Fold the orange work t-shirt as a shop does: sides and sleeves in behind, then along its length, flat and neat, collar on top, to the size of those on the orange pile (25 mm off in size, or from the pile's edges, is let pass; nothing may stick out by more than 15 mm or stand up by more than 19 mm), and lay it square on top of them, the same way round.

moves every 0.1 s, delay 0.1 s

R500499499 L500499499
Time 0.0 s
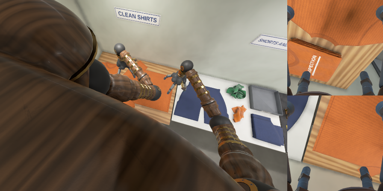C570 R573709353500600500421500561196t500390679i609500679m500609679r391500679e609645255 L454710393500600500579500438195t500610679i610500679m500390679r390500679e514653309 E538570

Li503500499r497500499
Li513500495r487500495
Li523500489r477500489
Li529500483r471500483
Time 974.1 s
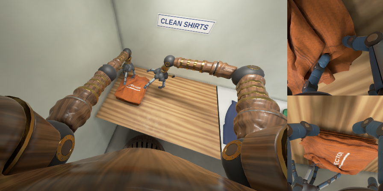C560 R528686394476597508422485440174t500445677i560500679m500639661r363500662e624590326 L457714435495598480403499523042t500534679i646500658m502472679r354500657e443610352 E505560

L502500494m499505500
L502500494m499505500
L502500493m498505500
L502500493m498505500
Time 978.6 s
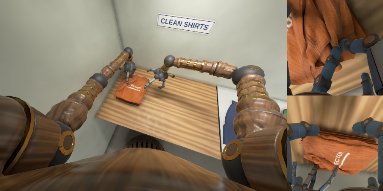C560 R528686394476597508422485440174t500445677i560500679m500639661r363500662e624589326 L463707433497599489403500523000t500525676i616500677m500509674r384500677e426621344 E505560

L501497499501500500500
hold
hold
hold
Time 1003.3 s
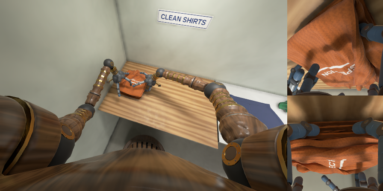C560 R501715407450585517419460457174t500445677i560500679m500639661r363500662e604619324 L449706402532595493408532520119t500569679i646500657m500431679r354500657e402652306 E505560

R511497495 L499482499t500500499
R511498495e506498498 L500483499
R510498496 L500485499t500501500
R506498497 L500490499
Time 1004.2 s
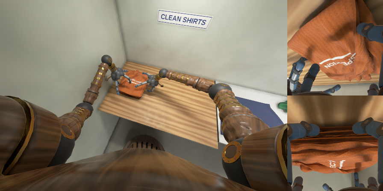C560 R506714405450585517419460457174t500445677i560500679m500639661r363500662e610618322 L448697402532595493408532520120t500570679i646500657m500431679r354500657e399650307 E505560

R509490499500498498500 L504498509500502500500
R510488499500498497500 L505498510500502500500
R512486499500498496500 L506498512501503500500
R514484500500497496500 L506498514501504500500
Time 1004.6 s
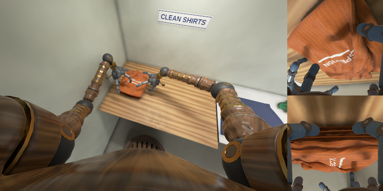C560 R510710405452586515419463455174t500445677i560500679m500639661r363500662e612615322 L450697406532595492408533523120t500570679i646500657m500431679r354500657e400647312 E505560

R515482501500497496500e505482507 L507498515500504500500
R517481503500497495500e505480508 L507497516500504500500
R517480505500497495500 L508498517501504500500
R517479505500497495500 L508499517501504500500
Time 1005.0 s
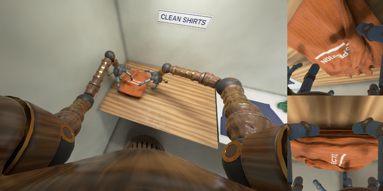C560 R517703406458589514418469452174t500445677i560500679m500639661r363500662e616608324 L453696413531594490410533529120t500570679i646500657m500431679r354500657e402641320 E505560

R517479506500497495500 L507499517501504500500
R516480507499498496500 L507500516501504500500
R515482507499498496500 L507500515501504500500
R514484507500498496500 L507500515500503500500
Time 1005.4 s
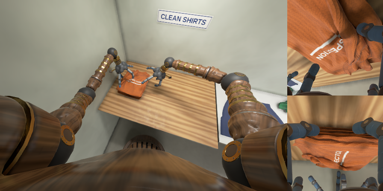C560 R524694409463592512418474449174t500445677i560500679m500639661r363500662e618601326 L456697421531594488412533535120t500570679i646500657m500431679r354500657e405635329 E505560

R510486506500498497500e497488506 L506501513500503500500
R508489504e497490506 L505500511501503501500
R504493502e497496504 L503500508
L503500505501501500500
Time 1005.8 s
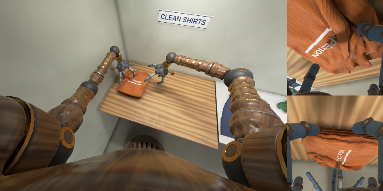C560 R529689412467594511419478446174t500445677i560500679m500639661r363500662e619595328 L458697427530594486414533539120t500570679i646500657m500431679r354500657e410628336 E505560

L502503502
R500499499 L501506500
L502509498
L502512498
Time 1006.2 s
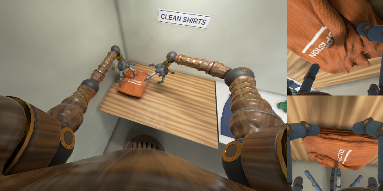C560 R530688412467594511419477447174t500445677i560500679m500639661r363500662e619594328 L459699429530595486415533540120t500570679i646500657m500431679r354500657e412627337 E505560

L502513498
L502513497
L501511497
L501508498
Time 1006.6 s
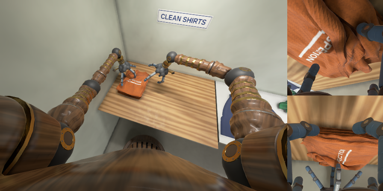C560 R530688412467594511419477447174t500445677i560500679m500639661r363500662e619594328 L460705429530595486415533540120t500570679i646500657m500431679r354500657e414628337 E505560

L501503498
L501499498
L500491498
L500483498
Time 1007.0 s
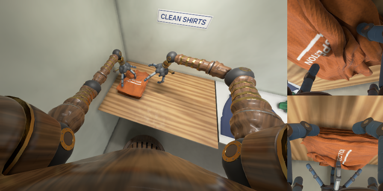C560 R530688412467594511419477447174t500445677i560500679m500639661r363500662e619594328 L461707429529595486414532540120t500570679i646500657m500431679r354500657e414629337 E505560

L500478498e497490506
L500480498e498490506
L500487499e501492506
hold
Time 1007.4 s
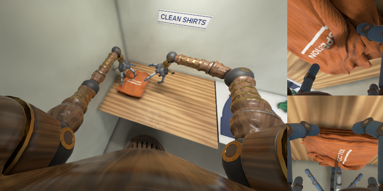C560 R530689412467594511419477447174t500445677i560500679m500639661r363500662e619595328 L461700429529595487414532540120t500570679i646500657m500431679r354500657e412628337 E505560

hold
hold
R500499498 L500498498
R500499497 L500498496 B501500500
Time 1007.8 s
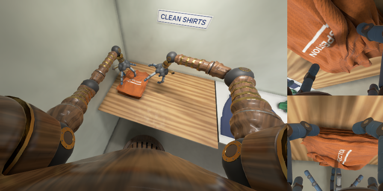C560 R530689412467594511419477447174t500445677i560500679m500639661r363500662e619595328 L461699429529595486414532540120t500570679i646500657m500431679r354500657e411627337 E505560

R500499494 L499499494 B503500500
R500499492 L499500492 B506500500
R499500491 L499500490 B509500500
R499500489 L499500488 B512500500
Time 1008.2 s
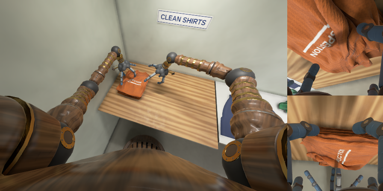C560 R530688411467594511418478447174t500445677i560500679m500639661r363500662e620595327 L460698428530595487414532540120t500570679i646500657m500431679r354500657e410629336 E505560

R499500487 L499500487 B513500500
R500499485 L499499486 B514500500
R499499483 L499499483 B514500500
R499499483 L499498483 B515500500
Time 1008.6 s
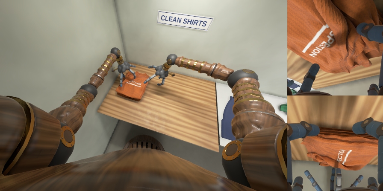C560 R529689405467594511418478447174t500445677i560500679m500639661r363500662e623595325 L460699422529595487414532540120t500570679i646500657m500431679r354500657e408633331 E505560

R498499485 L499499484 B514500500
R498499486e502499499 L498499486 B513500500
R499500487 L499500487 B512500500
R500499488 L499499488 B511500500
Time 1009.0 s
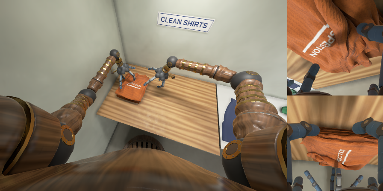C560 R528689399467594511419478447174t500445677i560500679m500639661r363500662e626595322 L459699416529595487414532540120t500570679i646500657m500431679r354500657e405638325 E505560

R500499490 L500499490 B509500500
R499499493 L500500492 B506500500
R499499496 B503500500
R500498497
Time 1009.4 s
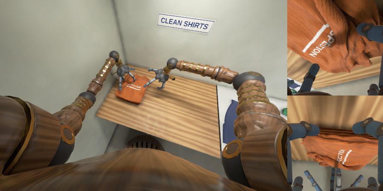C560 R528689395467594511419477447174t500445677i560500679m500639661r363500662e628595321 L459699412530595487414532540120t500570679i646500657m500431679r354500657e404641322 E505560

hold
R500499499
L500499499
hold
